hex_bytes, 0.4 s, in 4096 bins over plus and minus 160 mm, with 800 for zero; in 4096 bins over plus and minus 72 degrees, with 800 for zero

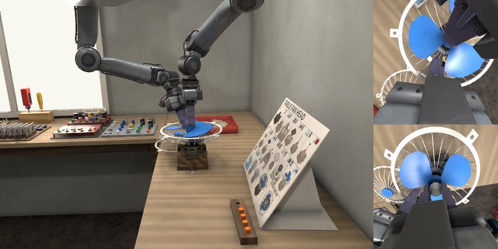R 6 290 1141, 0 100 0, -1 0 -100, 30. L -16 329 1213, 31 87 -39, -79 0 -62, 0. Base. Camera 473, -1 26 97, 100 4 0

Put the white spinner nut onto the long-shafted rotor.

80380082F800800800FEF800800800800800800FFF800800800
